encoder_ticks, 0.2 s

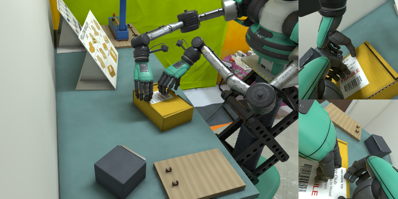R joints 74 19 -71 57 98 -65 -56, 585 -16 86, 0 3 -100, 11 99 3, 37, tips 16 21 124, 22 72 126, 4 72 125, -13 73 122, -27 75 109. L joints 50 11 -66 102 4 -103 78, 482 -32 92, 10 2 -99, -96 -27 -10, 63, tips 14 -8 124, 21 -86 125, 4 -86 125, -13 -87 122, -28 -89 109. Torso joints 283. Base. Camera 866 865 689, -26 -79 -56, -96 29 4
2889,2266,1245,2698,3165,1306,1412,37,16,21,124,22,72,126,4,72,125,-13,73,122,-27,75,109,2622,2176,1300,3210,2091,881,2933,63,14,-8,124,21,-86,125,4,-86,125,-13,-87,122,-28,-89,109,283,0,0,2048

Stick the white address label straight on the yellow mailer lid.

2881,2265,1246,2691,3168,1311,1402,33,15,25,124,22,72,126,4,73,125,-13,72,122,-27,75,109,2620,2177,1294,3200,2091,893,2939,63,15,-8,124,21,-86,125,4,-86,125,-13,-87,122,-28,-89,109,283,0,0,2048
